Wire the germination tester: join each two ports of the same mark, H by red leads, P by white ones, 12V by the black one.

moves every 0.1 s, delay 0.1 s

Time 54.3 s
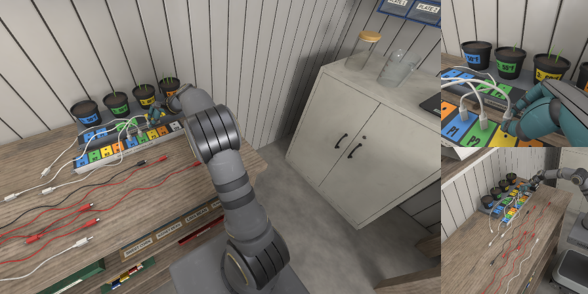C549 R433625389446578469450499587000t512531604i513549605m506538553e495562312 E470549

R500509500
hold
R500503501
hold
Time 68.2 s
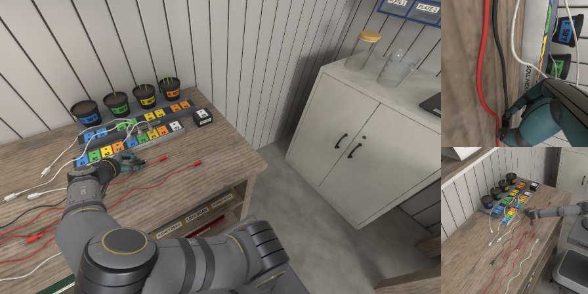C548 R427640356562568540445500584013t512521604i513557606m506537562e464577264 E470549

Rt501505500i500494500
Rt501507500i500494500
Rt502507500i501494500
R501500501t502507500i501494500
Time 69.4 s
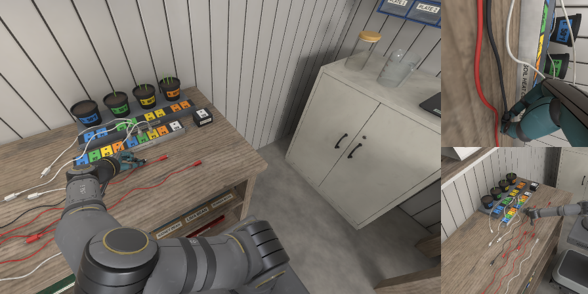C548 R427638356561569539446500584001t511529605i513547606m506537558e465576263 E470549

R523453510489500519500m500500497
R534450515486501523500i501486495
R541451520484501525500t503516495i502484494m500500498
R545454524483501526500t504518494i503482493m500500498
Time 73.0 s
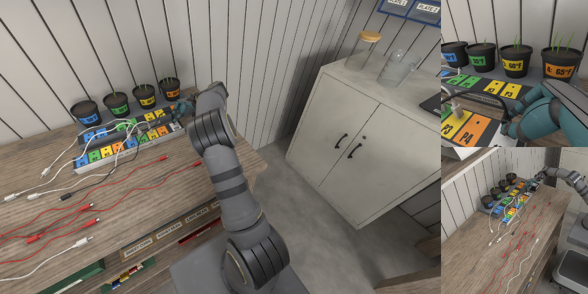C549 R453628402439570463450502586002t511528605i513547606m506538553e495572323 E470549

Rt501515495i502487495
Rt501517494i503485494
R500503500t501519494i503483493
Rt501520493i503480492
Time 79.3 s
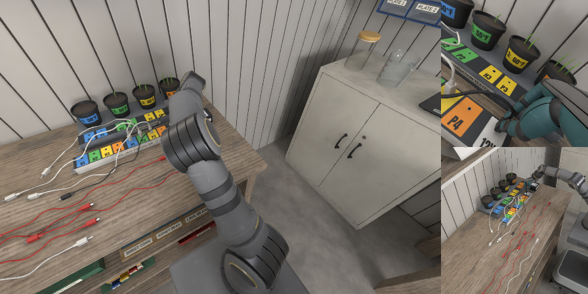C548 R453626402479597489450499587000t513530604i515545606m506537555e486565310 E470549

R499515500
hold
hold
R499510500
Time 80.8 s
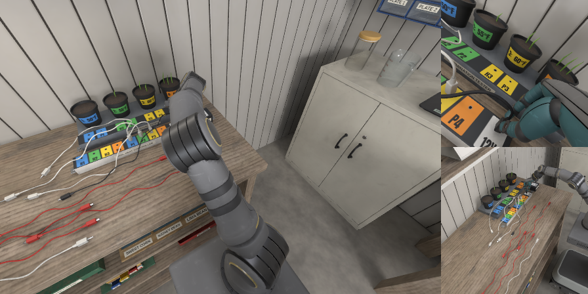C549 R453626401479597488449500586001t513529605i515547606m506537555e487565310 E470549

R503493496t500494500i499507500m500500501
R504488494t500492500i499512499m500499504
R504483493t500495500i499509499m500500505
R502479493m500500505
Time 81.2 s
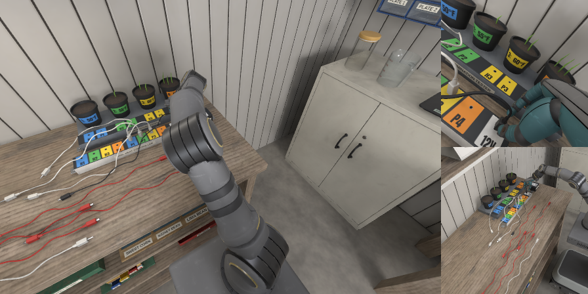C549 R454624400479597488449500586011t513522605i514555605m506537557e487564308 E470549

R499474488501500499500i499501500m500500504
R495470480502500497500e502486476
R490472468505499492500
R487478458508499487500
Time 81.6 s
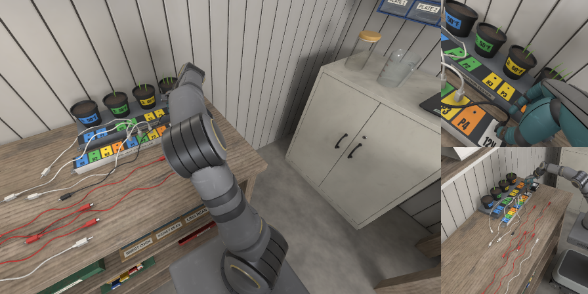C549 R453616395481598490449499586014t513521605i513558605m506537561e489560304 E470549

R486488452511499482500m499500501
R485496449513499479500
R485506449514498477500
R484515449514498476500e488502445
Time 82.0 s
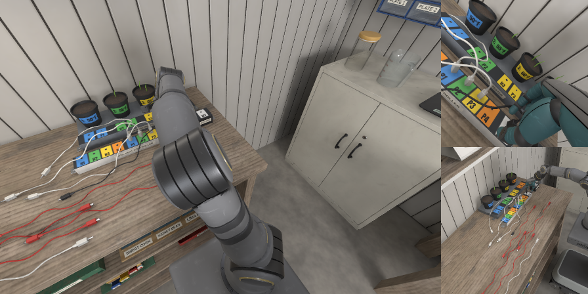C549 R450612381500600501448499586014t513521605i513558605m505537562e490554289 E470549

R484526450514498476500e476512443
R484534451515498476500e467523441
R486537457515498477500e464531444
R489537466514498479500e465536451
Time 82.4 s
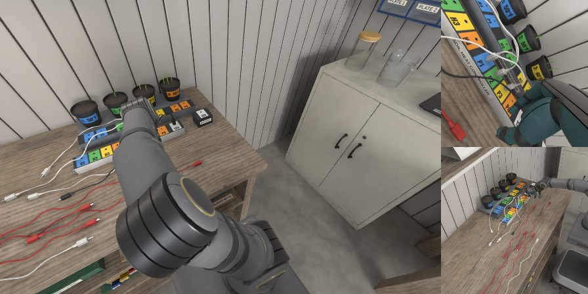C549 R445621366526595516447500585014t513521605i513558605m505537562e484556272 E470549

R493530478510498484500e472532465
R497522488507499489500e481524478
R499513495e489514489
R500507498
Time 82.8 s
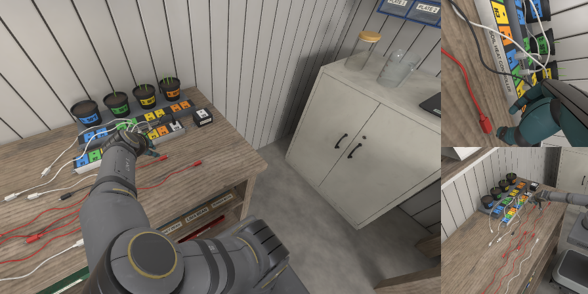C548 R443629359541587527445500584014t513521605i513558605m505537562e475566259 E470549

hold
hold
hold
hold
R502506503504501493500
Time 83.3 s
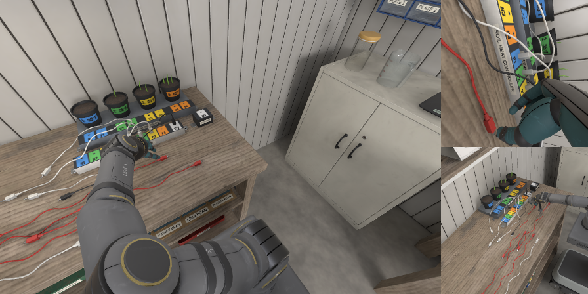C548 R443631359542586527445500584014t513521605i513558605m505537562e474568258 E470549

R504513504508503486500
R505519506512504480500
R506521506513504480500
R505520505510503484500
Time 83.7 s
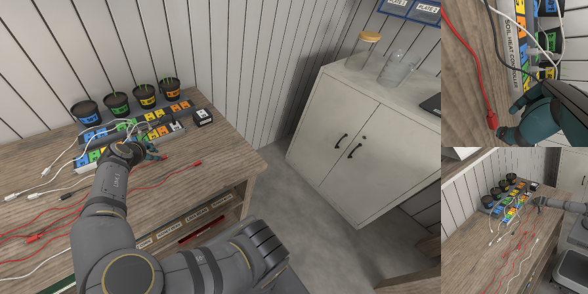C548 R444634360555577533448501585014t513521605i513558605m505537562e468575255 E470549

R504518504
R502514502
R501511501
hold
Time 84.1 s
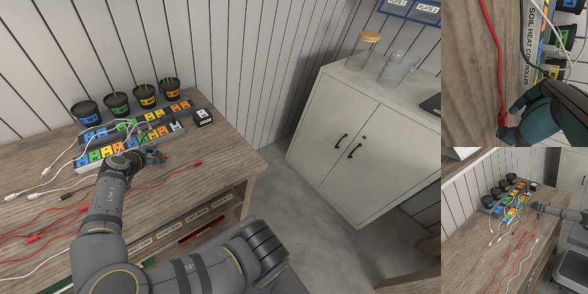C548 R446639361563568536450501586014t513521605i513558605m505537562e463585253 E470549

hold
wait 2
Rt500503500i500498500
Rt500505500i500495500
hold
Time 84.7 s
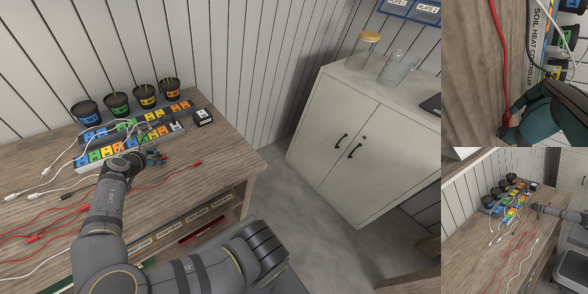C548 R446641361563568536450501586012t513522605i513557605m505537562e462586253 E470549

Rt500505500i500495500
Rt499505500i500495500
Rt500505500i501495500
Rt500505500i501495500
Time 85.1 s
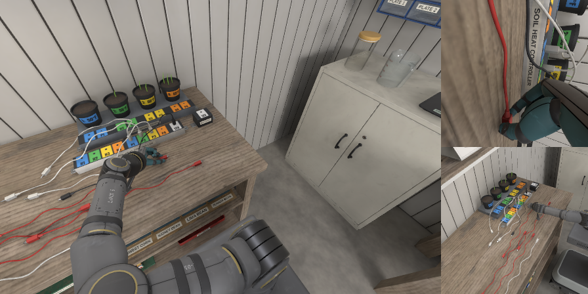C548 R446641361563568536450501586004t513528605i513551606m505537562e462586253 E470549

Rt500503499i500496499
Rt501511496i501489496m500500498
Rt502518493i503482492m501500497
R501499501t502514495i503487495
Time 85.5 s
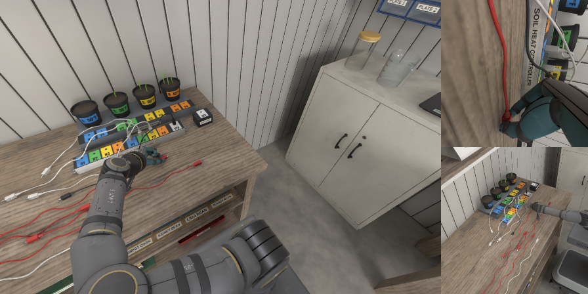C548 R446641361563568536450501586001t513529605i513549605m505537562e462586253 E470549

R501493501t501508497i501492497m500500497
R500486501499500502500i501493497m500500497
R496473498496500506500
R490462494493500512500m500500497
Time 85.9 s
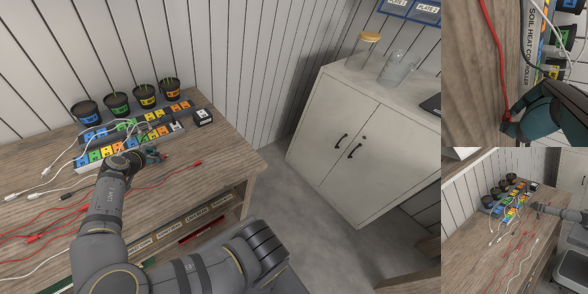C548 R446638361563569536450500586001t513529604i513549605m505537558e463585253 E470549

R480454487489500518500
R470450481486500523500
R461450477484500526500m500500498
R456453476484500527500
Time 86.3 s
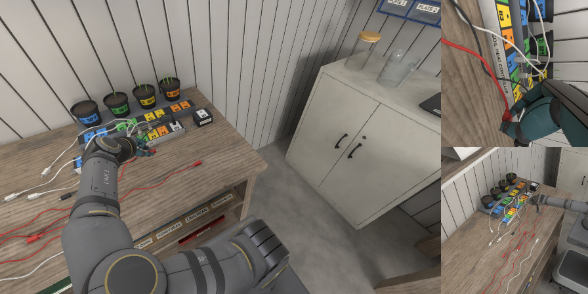C548 R438625356548583528449500586001t513529604i513549605m505537556e469573255 E470549

R453460478484500528500t501509497i501491497m500500498
R450469480483500528500t501508498i501492498m500501498e513482518
R449479484483500528500
R447488488483500527500t502510497i502490497
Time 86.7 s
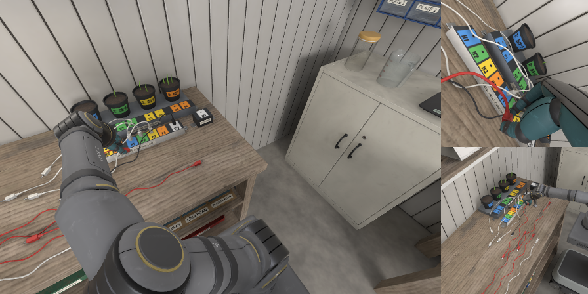C548 R422613349521597512449500586002t513529604i513549605m505538553e477564260 E470549

R446494493483500527500t502512496i502488496
R446498499483500528500t502514495i503486494
R446499507484500528500t502516494i503484493
R447500514484500529500t502518493i503483492
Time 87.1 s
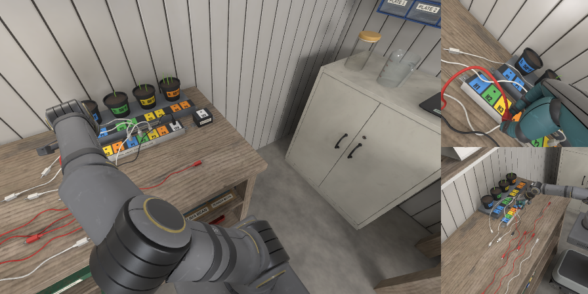C548 R404611346492599494449501586001t513530604i514549605m505538553e476562268 E470549

R449501521484500529500t502519492i501482492
R453503527483500528500t503519492
R461507529484500528500t506518493i496483492
R470514529485501526500t506515494i493487494e492516541
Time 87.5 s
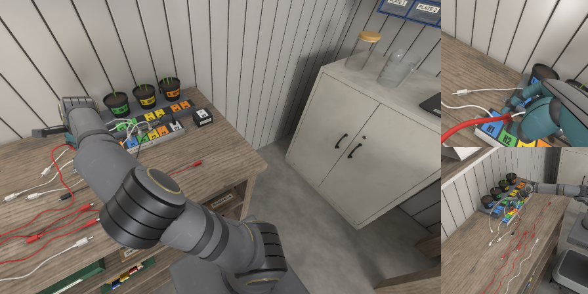C549 R387611351463590477449501586000t508535602i524545604m505538553e473565280 E470549

R481522523488501522500e495513532
R489529516491501515500i499482491
R496528509495501509500
R499522505t508510497i499487494
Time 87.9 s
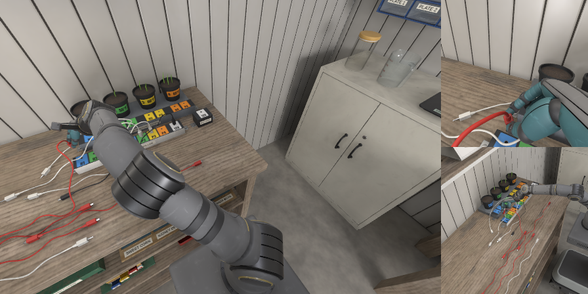C549 R380617357444576467449500586000t506533602i517548605m505538553e471569291 E470549

R500513502t507505499i498492497
Rt507506499i499493497
Rt506508498
Rt503510497
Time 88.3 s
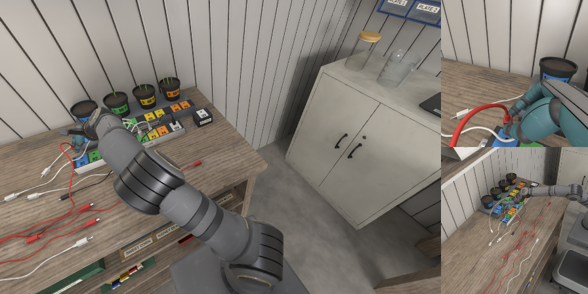C549 R380622358442575467450500586001t508529604i514548605m505538553e470570294 E470549

hold
Rt501510497
hold
R501500500499500500500
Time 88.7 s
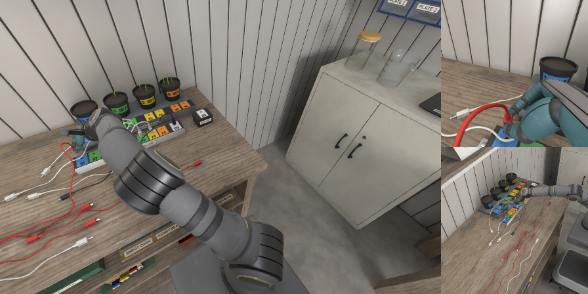C549 R380622358442575467450500586001t508530604i514549605m505538553e470570294 E470549

R503502495492500496500
R505505490485500493500
R505511490486500493500
R504515494490500495500
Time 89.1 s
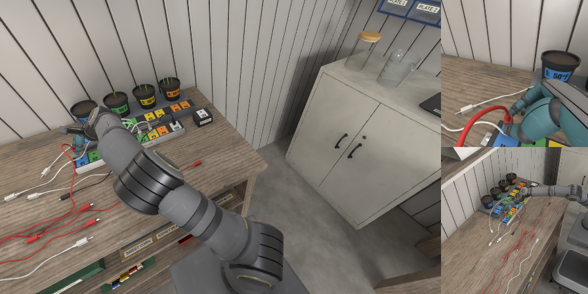C549 R380623356445574460450510586000t507530603i514549605m505538553e470571294 E470549

R503513498
R501508502
R496503509
R491500516
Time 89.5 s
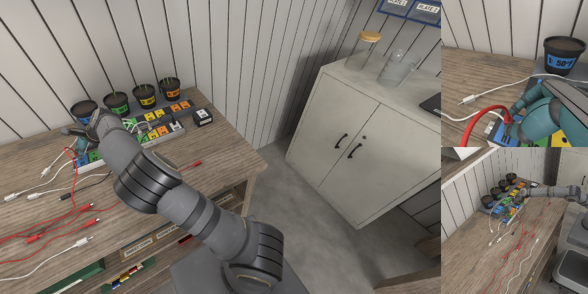C549 R381627355448573456450516585000t507530603i514549605m505538553e469572295 E470549

R486499522
R485500524
R489500518
Rt502510497i501490497
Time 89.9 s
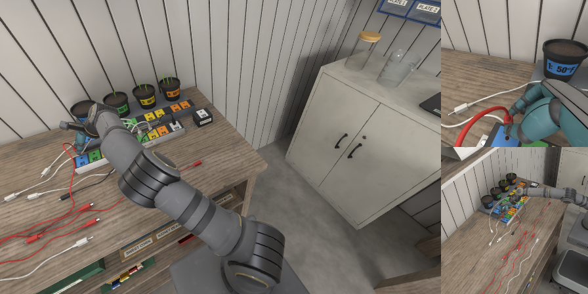C549 R377627361448573455450517585000t507530603i514549605m505538553e467579300 E470549

R502498500t503509497i501491497
R507497492
R510496488t503509498
R510496486
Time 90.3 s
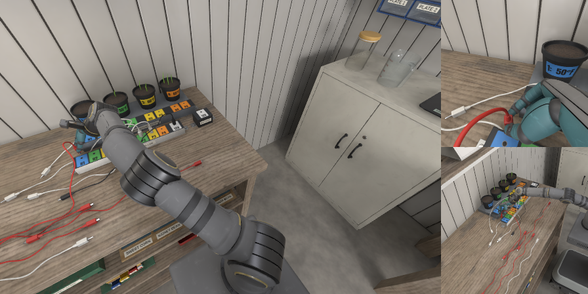C549 R377627361448573455450516585000t506530603i514548605m505538553e466580302 E470549

R508490490
R505484494
R503485498
hold
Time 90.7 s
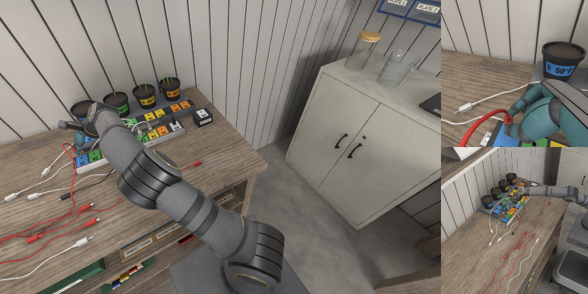C549 R379624358447573456450516585000t506530604i514548605m505538553e468575298 E470549

hold
hold
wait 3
R501505501499500499500
R500511501498500497500e494508501
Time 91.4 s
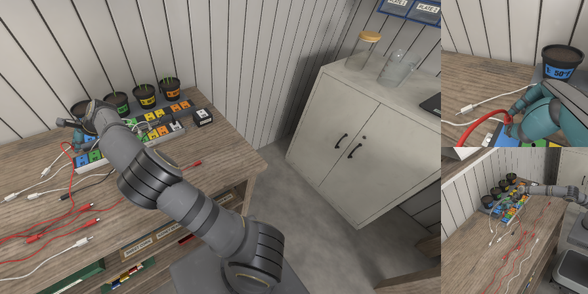C549 R379622358448573455450516585000t506530604i514548605m505538553e468575298 E470549

R500513501e494509501
R500512500
R501510500
R501509500
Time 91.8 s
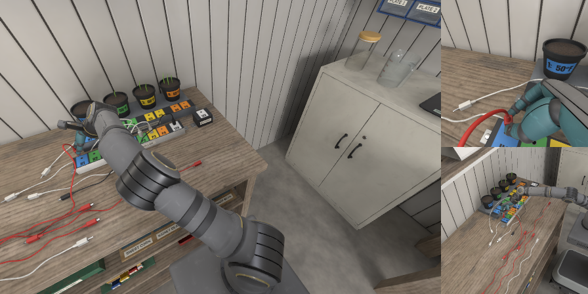C549 R379626358449573454451519585000t506530604i514548605m505538553e467577298 E470549

hold
hold
Rt503510497i501491497
Rt503512496i501489496
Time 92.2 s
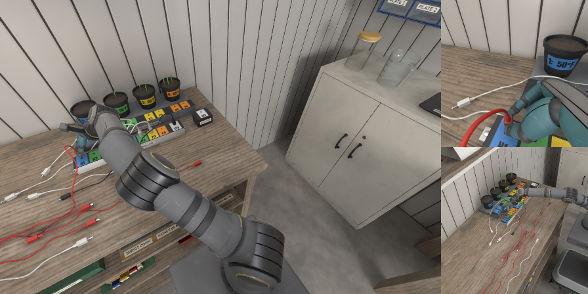C549 R379628358449573454451519585000t506530604i514548605m505538553e467577298 E470549

Rt503514495i502487495
Rt503516494i502485494
Rt503518493i502484493
Rt504519492i501483492
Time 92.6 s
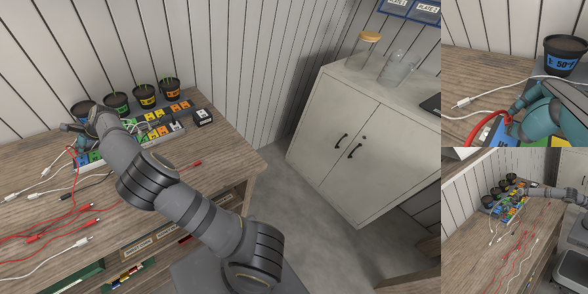C549 R379628358449573454451519585000t505531603i516547605m505538553e467577298 E470549

Ri501485493
Rt513510498i500490496
Rt514503501i499496499
hold
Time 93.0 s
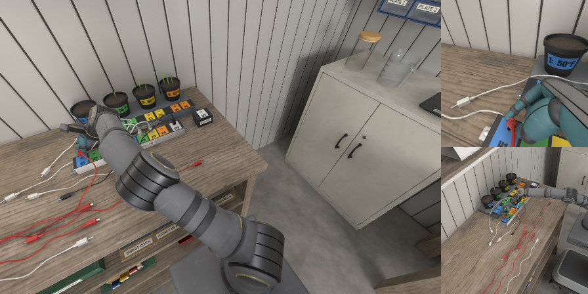C549 R379628358450573454451519585000t498536600i515543604m505538553e467577298 E470549

R501500501t513506500
Rt511510498i500492497
Rt508514497i501490496
Rt507517495i502488495
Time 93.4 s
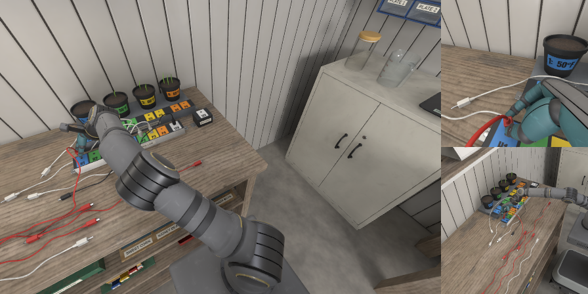C549 R379628358449573454451519585000t505529604i515546605m505538553e467577298 E470549

Rt506519494i502486494
Rt506519493i502485493
R500502500t505519493i501484493
R500504500t505518493i500485493
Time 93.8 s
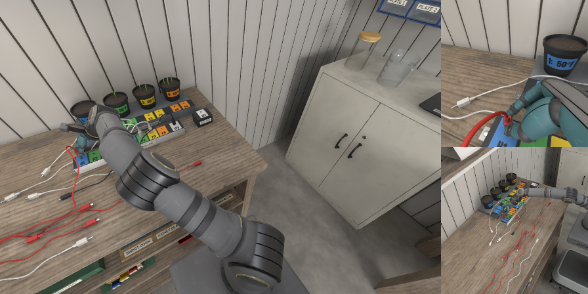C549 R379628358449573454451519585000t505530604i516546605m505538553e467577298 E470549

R500505500t507516495i500487494
R500507500
R501505500t511506500i495495498
Rt513507499i498493497
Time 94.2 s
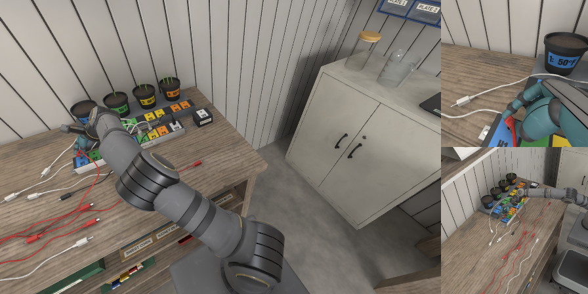C549 R379629358449573454451519585000t500537601i518542604m505538553e466578298 E470549

R502506501t514509498i499491496
Rt515512497i500490495
R502504502
R502502503
